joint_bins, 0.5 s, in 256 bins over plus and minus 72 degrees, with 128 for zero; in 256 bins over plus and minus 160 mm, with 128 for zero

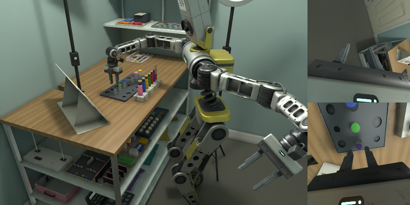R joints 87 47 -94 77 -90 84 -32, 524 -296 905, 0 0 -100, -89 45 0, 33. L joints 84 129 -74 50 129 -88 -37, 63 757 1089, 71 4 -70, 45 -80 41, 50. Torso joints 405. Base. Camera 360 1239 1606, -6 -87 -49, -100 7 0

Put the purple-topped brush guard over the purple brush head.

125 127 123 126 128 121 128 77 128 128 128 128 128 128 128 117 129 128 128 128
